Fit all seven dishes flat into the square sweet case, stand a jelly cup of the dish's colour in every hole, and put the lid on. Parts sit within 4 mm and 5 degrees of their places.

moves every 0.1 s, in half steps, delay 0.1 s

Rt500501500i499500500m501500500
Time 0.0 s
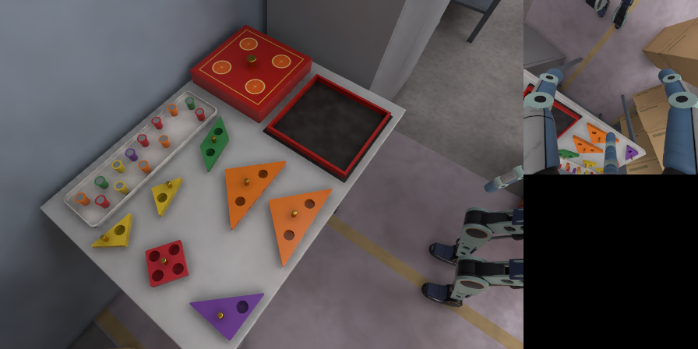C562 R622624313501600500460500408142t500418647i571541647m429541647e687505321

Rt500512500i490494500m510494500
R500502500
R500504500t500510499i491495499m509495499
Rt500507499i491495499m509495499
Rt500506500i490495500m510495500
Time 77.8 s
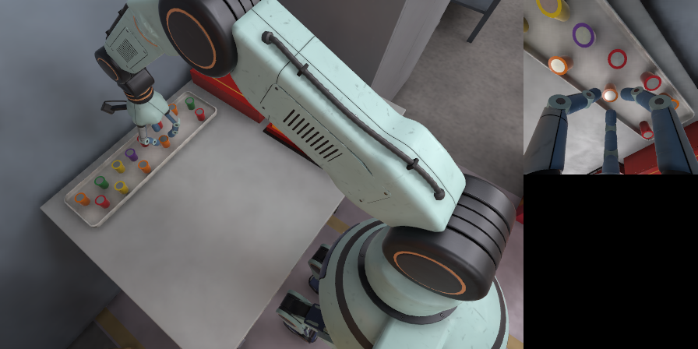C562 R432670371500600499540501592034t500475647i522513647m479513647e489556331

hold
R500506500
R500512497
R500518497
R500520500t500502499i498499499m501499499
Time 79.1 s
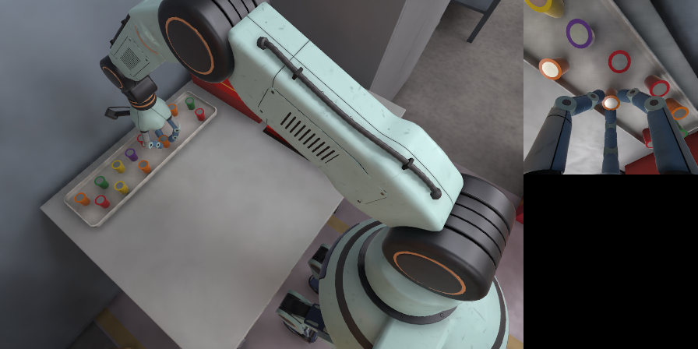C562 R432675371500600499540501592022t500481647i517510647m483510647e488559331

R528446506i491495496
R555438513
R580452519t500506498
R597474524t500507497i490495495m509495495
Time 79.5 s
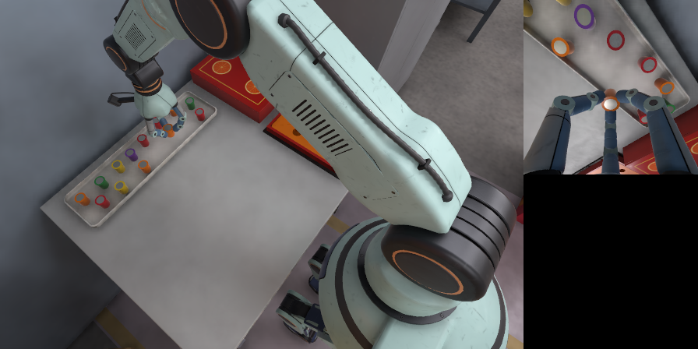C562 R440663373499600500540501592020t500482646i515508646m484509646e493549330

R604490527t500508497i489495495m510494495
R609498528t500507497i490495495m509495496
R610500526t500506498i492496496m508496497
R607500527t500505498m507496497
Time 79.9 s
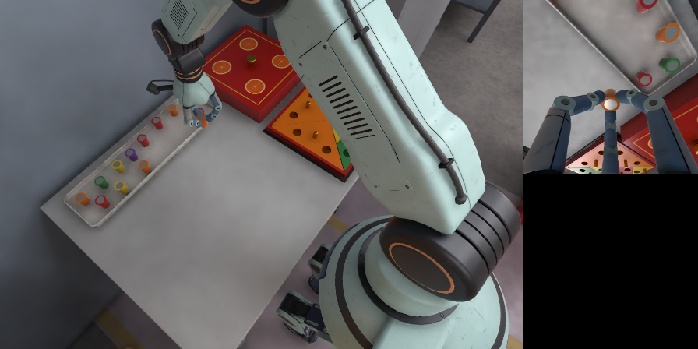C562 R463661379499600499540501592020t500482646i515509646m484509646e504538333

R607500527i493496497
R607500527i492496496m508496496
R605500526
R607500527501500498500
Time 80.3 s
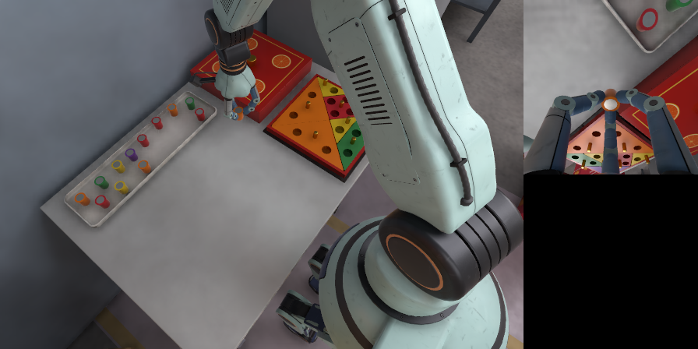C562 R487661384499600499540501592020t500482646i515509646m484509646e515533336

R608502525
R605506526i493496497
R601516525t500506497i492495496m509496496
R592526523t500505498i493496497m508496497
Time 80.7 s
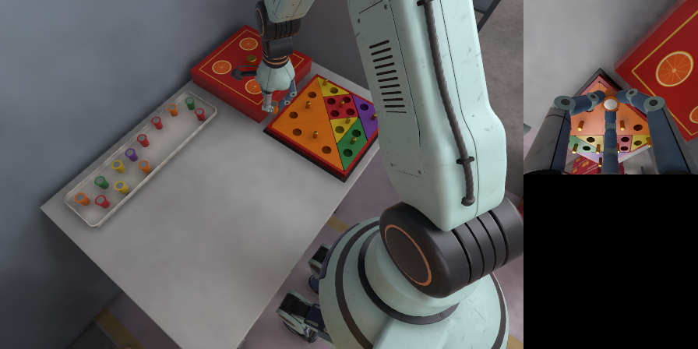C562 R510662390499600499540501592020t500482646i515509646m484509646e526530340

R563530516i492496496m508496496
R531530508i493496497
R512520501i492496496
Ri493496497m507496497
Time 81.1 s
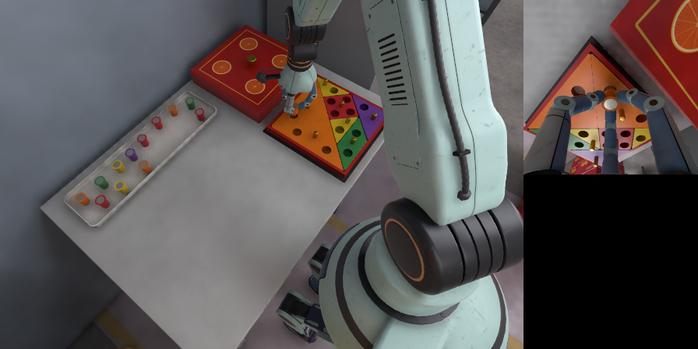C562 R522668393499600499540501592020t500482646i515508646m484509646e532533346

hold
hold
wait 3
R500506500
R499512502
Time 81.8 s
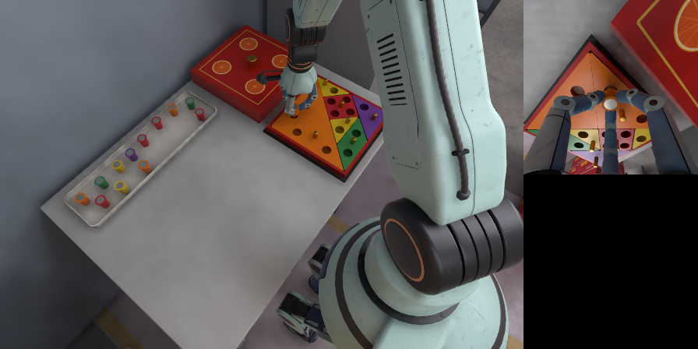C562 R522668393500600500540501592020t500482646i515508646m484509646e532533346

R497514500
R498516499
R500518500
R500518500
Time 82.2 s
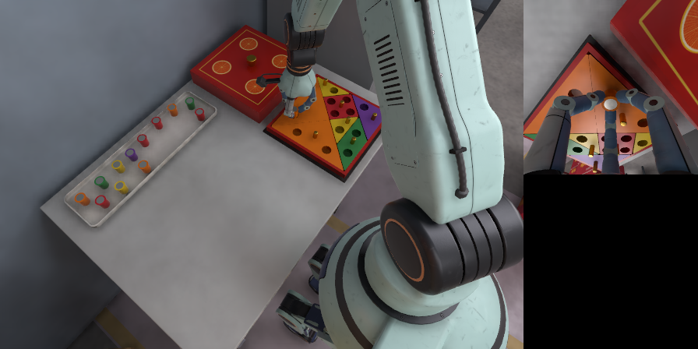C562 R521671393500600499540501592020t500482646i515508646m484509646e531535348

hold
R500502500
hold
hold
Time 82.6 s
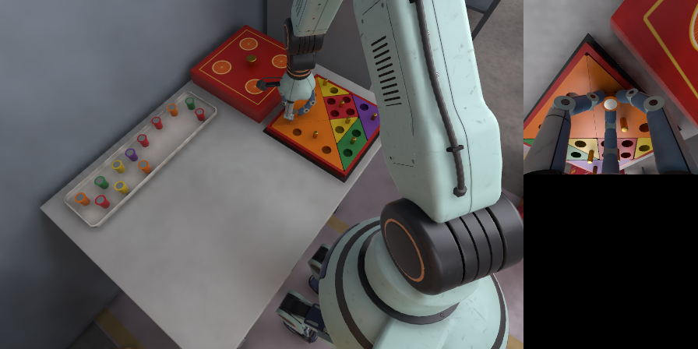C562 R522674393500600500540501592020t500482646i515508646m484509646e531537349

Rt500503499i496498498m504498498
R500498500t500499500i499500500m501500500
R500496500t500498500i502501500m498501500
Rt500496500i504502500m496502500
R500496500t500494500i506504500m494503500
R500492500t500494500i506504500m495503500
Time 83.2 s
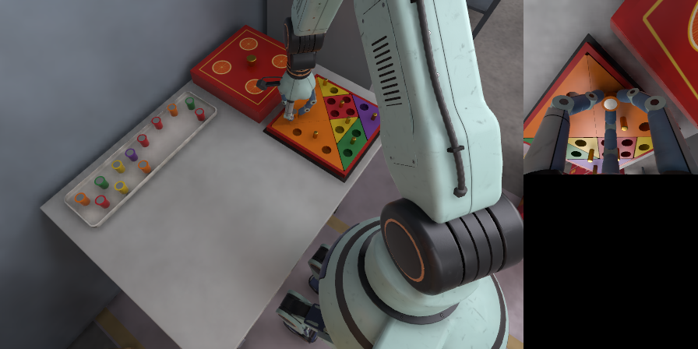C562 R522673393500600500540501592025t500480646i517510646m482510646e531536348

R497480500
R491468498i502501500
R462458491500498500500
R429456485500496500500
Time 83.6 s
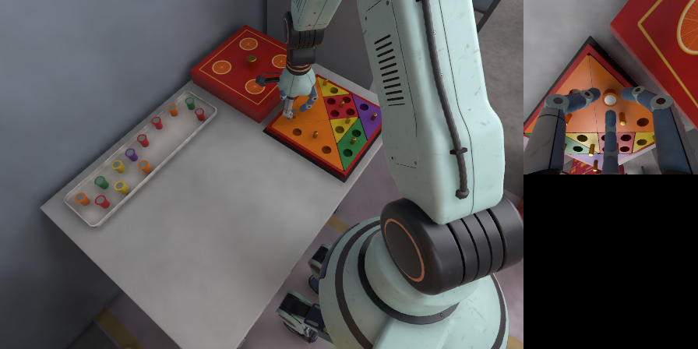C562 R521669393500600500540500592037t500474646i523513646m477513646e531534346

R405468480500492500500t500503499i495497498m505498498
R395484480500488500500t500499500i500501500m500501500
R391496479500484500500t500503499i496498499m504498499
R391500479499484502500t500506498i493496497m507496497
